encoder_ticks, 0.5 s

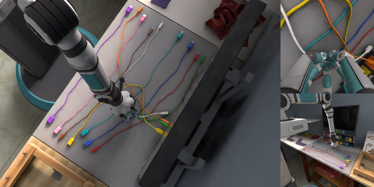R joints 13 77 92 -43 -13 56, 609 -83 18, 37 7 -93, 85 -43 30, 5, tips 0 -10 145, 9 -3 145, 5 8 146, -7 9 145, -6 -2 145. Torso joints 915. Base. Camera 748 -245 1274, -11 19 -98, 85 53 1
2192,2926,3095,1559,1900,2682,5,0,-10,145,9,-3,145,5,8,146,-7,9,145,-6,-2,145,915,0,0,2048

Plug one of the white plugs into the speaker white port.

2209,2874,3165,1588,1874,2636,0,0,1,139,-6,2,136,-5,-6,135,3,-4,135,8,2,135,915,0,0,2048
